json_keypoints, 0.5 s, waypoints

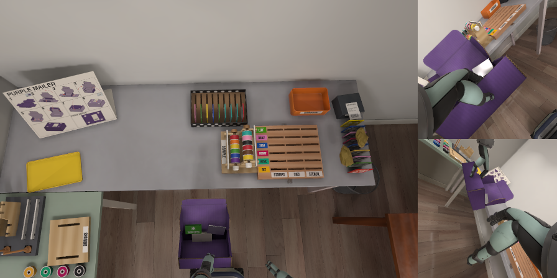R 358 -227 1002, 10 10 -99, 70 70 14, 80, tips 12 -7 104, 17 86 105, 3 86 105. L 393 35 988, -21 -11 -97, -97 12 20, 0, tips 12 -39 103, 17 -52 103, 3 -48 104. Base. Camera 584 31 2206, 27 0 -96, -2 -100 -1
{"right": {"points": [345.6, -238.6, 1120.3, 323.1, -262.1, 994.4, 392.8, -191.5, 1008.7], "thumb": [12.3, -7.0, 104.1], "index": [17.5, 85.9, 105.1], "middle": [3.5, 85.8, 105.1]}, "left": {"points": [418.4, 48.0, 1105.0, 383.5, 36.3, 990.4, 403.0, 33.8, 986.5], "thumb": [12.2, -39.0, 103.2], "index": [17.2, -51.9, 103.5], "middle": [3.2, -47.7, 103.7]}, "base": [0.0, 0.0, 0.000]}

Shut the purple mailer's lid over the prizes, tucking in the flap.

{"right": {"points": [344.4, -238.7, 1134.2, 321.6, -261.8, 1008.3, 391.6, -191.8, 1022.5], "thumb": [12.4, -6.8, 104.1], "index": [17.4, 85.6, 105.2], "middle": [3.6, 86.0, 105.1]}, "left": {"points": [417.4, 31.1, 1107.3, 383.4, 19.2, 992.4, 402.9, 16.7, 988.6], "thumb": [12.2, -69.0, 84.2], "index": [17.1, -44.3, 101.2], "middle": [4.2, -30.6, 93.7]}, "base": [0.1, 0.0, 0.000]}
